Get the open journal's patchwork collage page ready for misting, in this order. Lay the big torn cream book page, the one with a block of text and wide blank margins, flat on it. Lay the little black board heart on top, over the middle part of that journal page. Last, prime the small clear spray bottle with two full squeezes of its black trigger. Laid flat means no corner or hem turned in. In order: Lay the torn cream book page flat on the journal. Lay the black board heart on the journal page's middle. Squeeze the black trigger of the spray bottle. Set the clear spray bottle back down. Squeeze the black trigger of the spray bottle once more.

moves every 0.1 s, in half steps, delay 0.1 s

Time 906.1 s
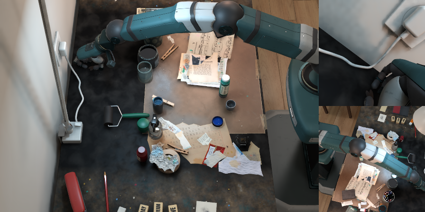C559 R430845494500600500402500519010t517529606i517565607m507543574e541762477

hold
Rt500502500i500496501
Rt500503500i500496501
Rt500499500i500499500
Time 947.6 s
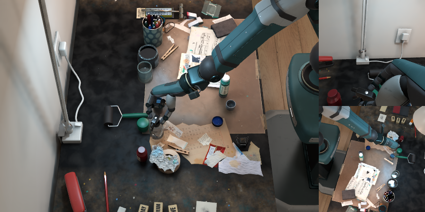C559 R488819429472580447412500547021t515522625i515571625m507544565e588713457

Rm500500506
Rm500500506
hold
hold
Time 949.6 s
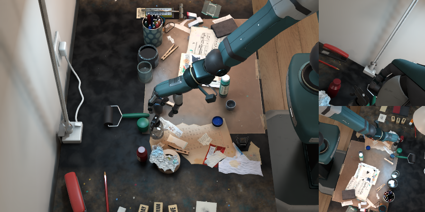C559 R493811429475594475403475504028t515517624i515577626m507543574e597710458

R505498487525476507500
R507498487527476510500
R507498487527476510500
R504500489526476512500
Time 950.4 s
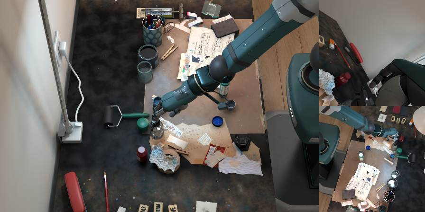C559 R494811425465594501414468461028t515517624i515577626m507543574e598710457

R504514493523480519500
R504516493525480519500
R504516493525480519500
R506516493524480521500
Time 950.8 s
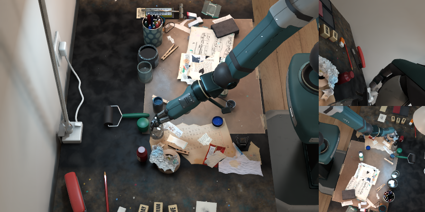C559 R495814424449585513428466439028t515517624i515577626m507543574e596711456

R504516493524482521500
R504518493524482521500
R504516493526484522500
R498520498526484522500
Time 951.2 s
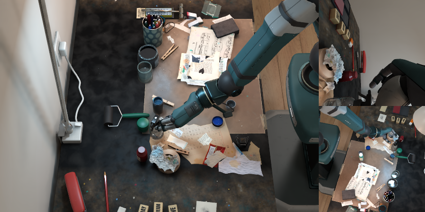C559 R495817423434572520443469424028t515517624i515577626m507543574e592712453

R493524503526488522500
R489526504522490521500
R489522506519492518500
R491512504512496511500
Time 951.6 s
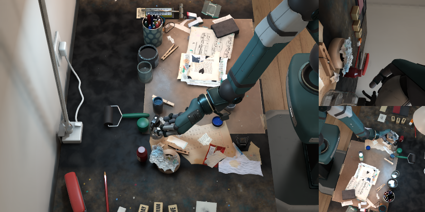C559 R493821423423559524454475415028t515517624i515577626m507543574e584716450

hold
R500500502
hold
hold
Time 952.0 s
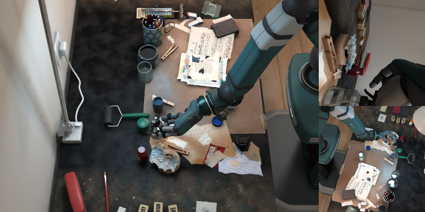C559 R492822424420554526457477413028t515517624i515577626m507543574e581718449

hold
R495502503501500504500
R491504506504500509500
R488504508504500509500
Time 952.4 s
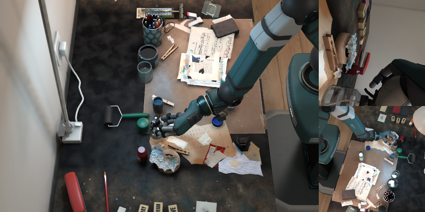C559 R491822424419552526457477413028t515517624i515577626m507543574e580718449

R491502506
R493502505
R493500503
R496500501500500500500
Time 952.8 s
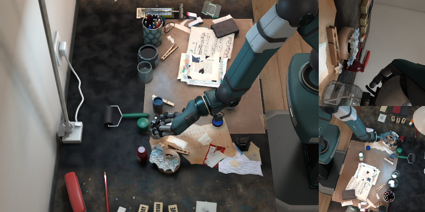C559 R489823425417549528457477413028t515517624i515577626m507543574e577720449

hold
hold
R502500500503498505500
R502500500504498509500
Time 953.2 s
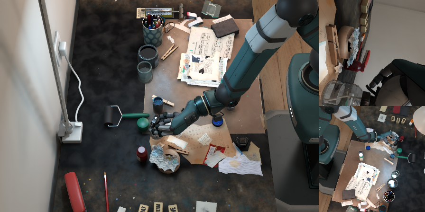C559 R489823425417548528457477412028t515517624i515577626m507543574e577720449

hold
hold
hold
R500500502500500502500
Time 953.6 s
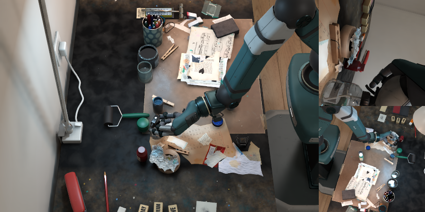C559 R489823425415545528459477412028t515517624i515577626m507543574e576721448

hold
R498502500
hold
R500500500
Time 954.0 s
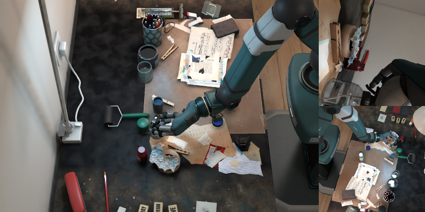C559 R489823426415544528459476412028t515517624i515577626m507543574e575721448

hold
hold
hold
hold
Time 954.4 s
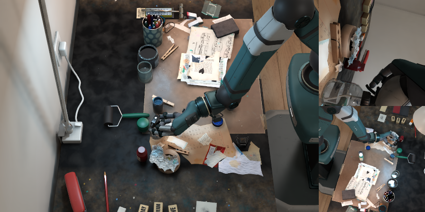C559 R489823425415544528459476412028t515517624i515577626m507543574e575721448

R500500500502500500500t500506500i500494500
R500500500502500498500
R502502502503500496500t500505500i500493500
R502504502505500497500t500501500i500499500
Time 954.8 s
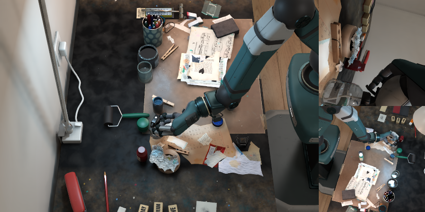C559 R489823426415544528459478412022t515521625i515573626m507543574e575721448

R502504502505500497500t501512498i502486497m500500499
R500504502503500496500t502524493i504474492m500500497
Rt504534487i506464485
R500500500t504530489i505469488m500500497
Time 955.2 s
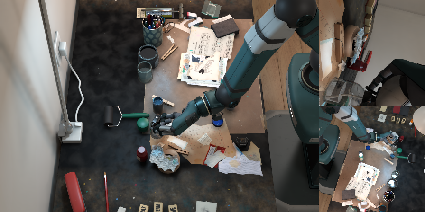C559 R489824426416545529459481411014t514526624i515566625m507543572e576720449

Rt503520494i503481494
R500498498498500502500t500501500i499504502m500500501
R500498498497500504500t498492502i498513504
R500496498495500503500t498490501i498513502
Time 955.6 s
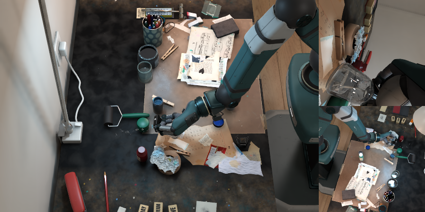C559 R489824426415545529459480411006t516531623i517559623m507543570e576721448

R500496498495500503500t499490501i499510501
Rt500490501i499512501m500500502
Ri499508501
hold
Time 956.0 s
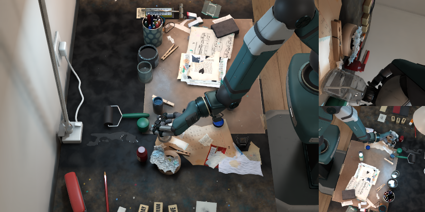C559 R489823425415544528459477412023t514520624i515572625m507544572e575721448

Rm499500501
Ri500501500
hold
Rt500499500m500500501
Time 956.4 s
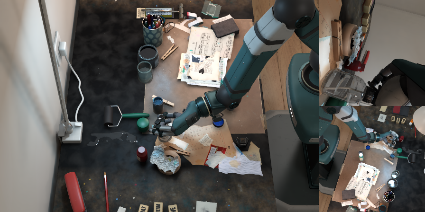C559 R489823425415544528459477412029t515516624i515577626m506543574e575721448

hold
hold
hold
hold
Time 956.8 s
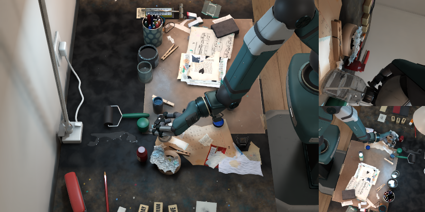C559 R489823425415544528459477412030t515516624i515578626m506543574e575721448

hold
hold
R502500498
R505500497
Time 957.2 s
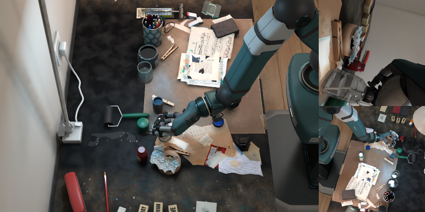C559 R489823425415544528459477412030t515516624i515578626m506543574e575721448

R507500495
R507500495500498500500
R507500495
R508500493
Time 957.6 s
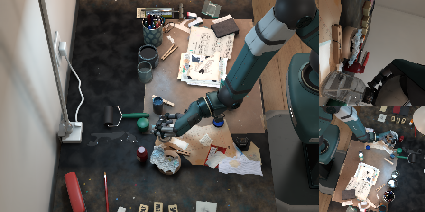C559 R490823425414544527460477411030t515516624i515578626m506543574e576721448

R508500493500498500500
R507502495
R507502497
R507502497500498500500
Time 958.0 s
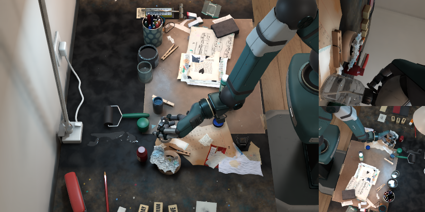C559 R492823423414544526461477411030t515516624i515578626m506543574e576721447

R505500495
R505500497
hold
hold
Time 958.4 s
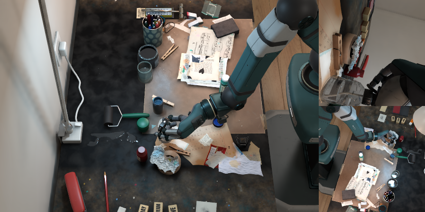C559 R493823423414544525462477410030t515516624i515578626m506543574e576720447

hold
Rt500492500i500509500
hold
hold
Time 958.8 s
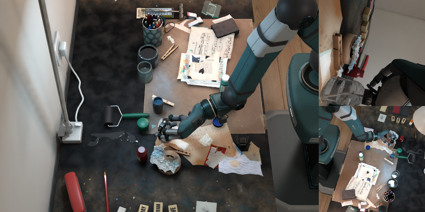C559 R493823423414544525462477410036t514512624i515583626m506543574e576720447

hold
hold
Rt501499500
R507498495500498500500
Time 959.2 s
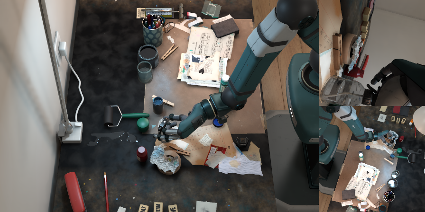C559 R493823423414544525462477410042t514508624i515586626m506543574e576720447

R521498486500496500500
R528490481500494500500
R528478481500494498500
R524456485501494494500
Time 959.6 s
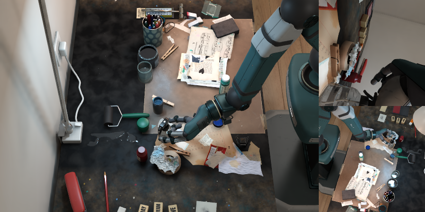C559 R497823420413544523464477409043t515507624i515586626m506543574e579719447

R517428487504496491500
R515412489504496489500
R514408491504496489500
R514420491504496489500
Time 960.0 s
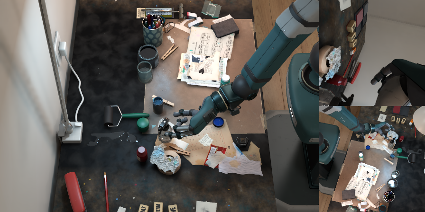C559 R501806417416549521466482407043t515507624i515586626m506543574e597711453

R509440494504498491500
R505464495
R502486498500500498500
R500496500
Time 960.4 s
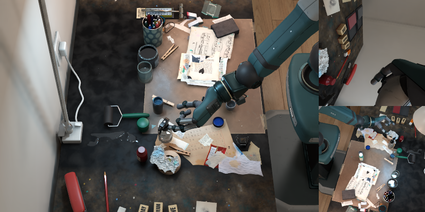C559 R503795416418553521467486407043t515507624i515586626m506543574e612708460

hold
hold
R490502508489508494500t500487500i500512500
R478504516478516489500t500485500i500514500
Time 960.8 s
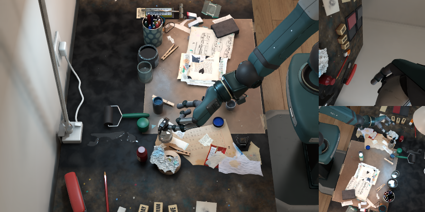C559 R503795416418553521467486407043t515507624i515586626m506543574e613708460

R473506521474518488500i501511499
R475506523474520488500
R475504523472520488500
R475504523472520488500i500503499
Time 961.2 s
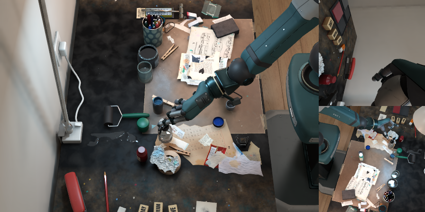C559 R499797420426564521453473416064t515492624i516598626m506543574e609708459

R475504523472520488500
R474504525472520488500
R474506525471520490500
R472504525471520492500
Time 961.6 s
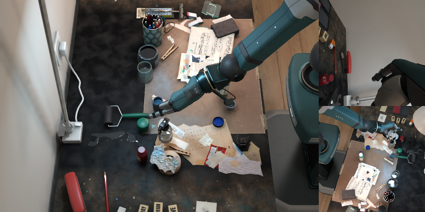C559 R494798424436575516438462431064t515492624i516598626m506543574e606708458

R474504525471520492500
R476506526471520490500
R474506525471520492500
R474506527471520492500
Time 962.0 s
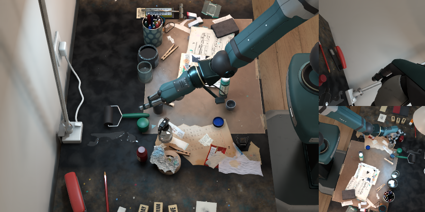C559 R488800430444583507425453454064t515492624i516598626m506543574e601709458

R474508527471520492500
R474514525471520492500
R474526525473520494500
R473538523475518495500
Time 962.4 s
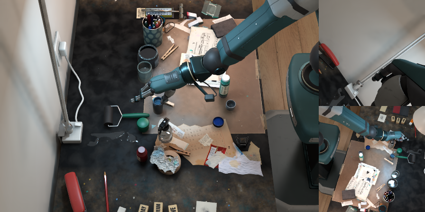C559 R482803434450586496416450478064t515492624i516598626m506543574e596711458

R478550516482512496500
R484560509490508498500
R489562504
R491564502
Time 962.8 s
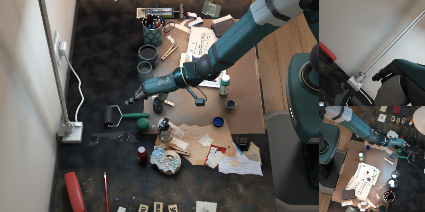C559 R478814437452587490414451491064t515492624i516598626m506543574e585715458

R494564501500500502500
R492562498
R494554499
R496542499
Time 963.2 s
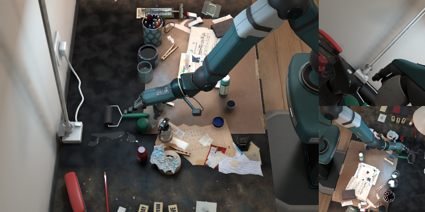C559 R476828437451586489414450491064t515492624i516598626m506543574e573721456

R498524500
hold
hold
hold
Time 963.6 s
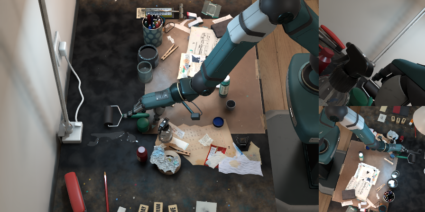C559 R476832436451586489414450491064t515492624i516598626m506543574e568724455

R500504498
R501510496
R501508496
R501504496
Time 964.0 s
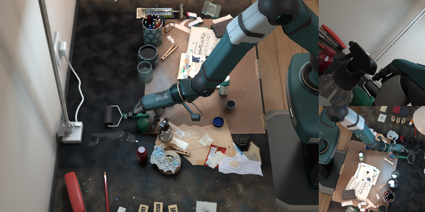C559 R476834436451586489414450491064t515492624i516599626m506543574e568725455

R501502494500498500500
R500502492
R500502492
R499502494
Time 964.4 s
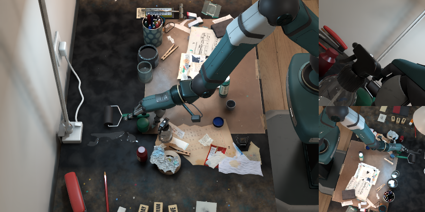C559 R476834435451587489414450490064t514492624i516599626m506543574e568725454

R499502494500498500500
R499502494
hold
R500500500
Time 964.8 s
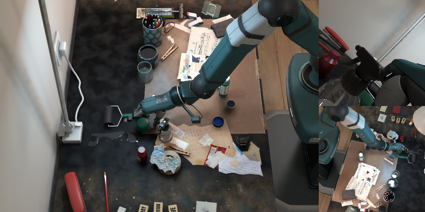C559 R476834433451587489414450489064t514493624i516599626m506543574e568725454

R500494502
R499486504t501499500
R502478509500502500500
R504472511
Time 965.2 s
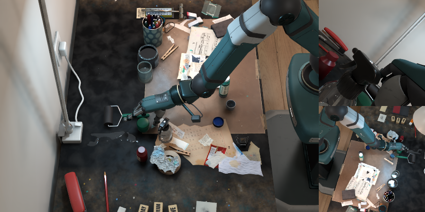C559 R476832434451587489414450489064t515492624i516599626m506543574e569725454

R503480507t500501500
hold
hold
hold
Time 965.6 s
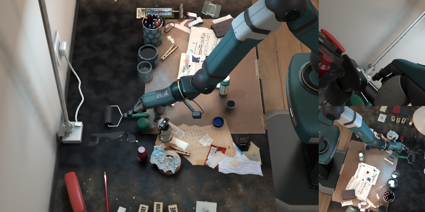C559 R476828435451587489414450490064t516493624i516599626m506543574e572722455

R502476502
R503452505
R507434506
R509426506500502502500
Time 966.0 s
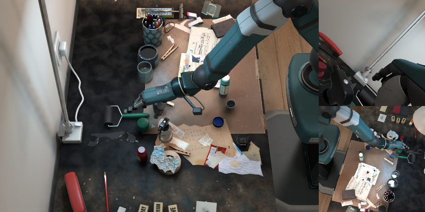C559 R477822436451587489414450490064t516493624i516599626m506543574e576720456

R515422505
R521422507499500504500
R527424508498500508500
R533424509498500512500
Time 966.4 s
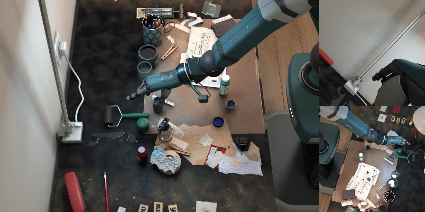C559 R480807437449586489415448491064t516493624i516599626m506543574e590713458

R535428507498500512500
R533434507498500512500
R525450505498500510500
R518464504499500506500
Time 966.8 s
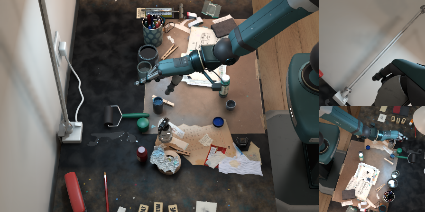C559 R487791438442580488420441492064t516493624i516599626m506543574e606708461

R508482502
hold
R500502500500500500500
hold
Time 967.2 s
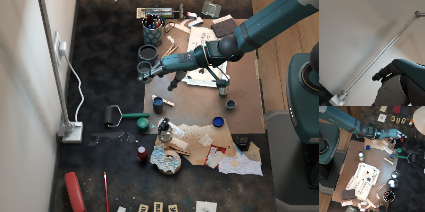C559 R489786439440579488421439492064t516493624i516599626m506543574e611708462

hold
hold
hold
hold
